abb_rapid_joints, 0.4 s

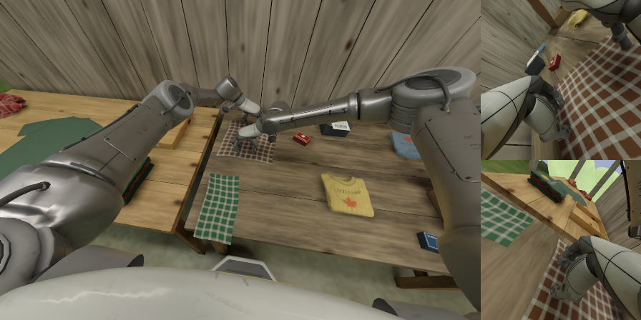R joints 88 33 -100 95 100 -26 -14, 615 62 28, 0 0 -100, 7 100 0, 43, tips 14 21 134, 25 80 136, 7 80 136, -11 81 131. L joints 83 22 -128 30 8 54 68, 802 48 29, 19 -5 -98, 7 100 -4, 43, tips 14 -21 134, 25 -81 135, 7 -81 135, -11 -81 132. Torso joints 686. Base. Head 9 52. Camera 133 12 577, 61 9 -79, 15 -99 0
T_ROB_R: MoveAbsJ [87.9,33.2,-100.3,95.3,100.1,-25.8,-14.5], vmax, fine, tool0;
T_ROB_R: g_MoveTo 43.2;
T_ROB_R: Set_thumb [13.7,21.0,134.1];
T_ROB_R: Set_index [24.9,80.3,135.5];
T_ROB_R: Set_middle [6.6,80.5,135.5];
T_ROB_R: Set_ring [-11.5,81.0,131.4];
T_ROB_L: MoveAbsJ [83.0,21.7,-127.5,29.9,7.5,53.9,67.9], vmax, fine, tool0;
T_ROB_L: g_MoveTo 43.3;
T_ROB_L: Set_thumb [13.8,-21.3,134.0];
T_ROB_L: Set_index [24.9,-80.9,135.2];
T_ROB_L: Set_middle [6.7,-80.6,135.5];
T_ROB_L: Set_ring [-11.5,-81.1,131.5];
Set_torso [685.8];
Set_base [0.0,0.0,0.0];
Set_head [8.6,51.6];

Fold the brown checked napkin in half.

T_ROB_R: MoveAbsJ [88.7,33.7,-100.4,96.0,100.4,-25.9,-14.2], vmax, fine, tool0;
T_ROB_R: g_MoveTo 42.9;
T_ROB_R: Set_thumb [14.0,21.3,134.2];
T_ROB_R: Set_index [24.9,79.8,135.5];
T_ROB_R: Set_ring [-11.4,81.1,131.4];
T_ROB_L: MoveAbsJ [84.1,22.5,-128.3,31.9,8.5,53.2,67.7], vmax, fine, tool0;
T_ROB_L: Set_thumb [14.1,-21.6,134.1];
T_ROB_L: Set_middle [6.7,-80.4,135.4];
T_ROB_L: Set_ring [-11.4,-80.3,131.5];
Set_torso [669.2];
